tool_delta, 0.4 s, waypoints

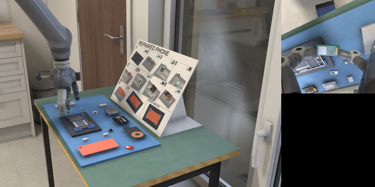R -291 511 1138, 0 100 1, -6 -1 100, 45, tips 0 -37 158, 30 111 168, 0 32 160, -30 111 167. Base. Camera 553, 0 36 93, 100 0 0

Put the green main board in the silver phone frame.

R485484497499500423485t500502500i500504496m500497499r500500500 B500500500
